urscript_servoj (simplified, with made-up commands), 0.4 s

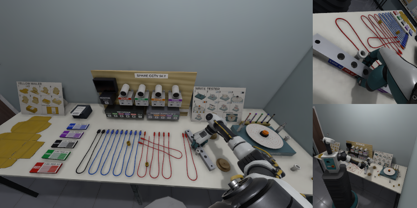R joints 6 52 69 89 -88 -101, 321 -495 20, 0 0 -100, 15 99 0, 30, tips 15 24 124, 23 69 125, 7 69 125, -9 40 59, -21 40 54. Torso joints 423. Base. Camera 70 -46 738, 70 -35 -62, -45 -89 0
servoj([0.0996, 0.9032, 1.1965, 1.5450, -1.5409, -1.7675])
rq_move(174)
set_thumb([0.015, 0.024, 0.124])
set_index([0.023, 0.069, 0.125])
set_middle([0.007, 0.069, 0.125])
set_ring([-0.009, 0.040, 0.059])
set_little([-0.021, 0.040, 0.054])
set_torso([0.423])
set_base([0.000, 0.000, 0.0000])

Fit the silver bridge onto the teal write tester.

servoj([0.0228, 0.9807, 1.3419, 1.5814, -1.4765, -1.5666])
rq_move(213)
set_thumb([0.017, 0.048, 0.116])
set_index([0.023, 0.058, 0.122])
set_middle([0.006, 0.057, 0.120])
set_ring([-0.009, 0.041, 0.058])
set_little([-0.021, 0.040, 0.052])
set_base([0.000, 0.000, 0.0001])
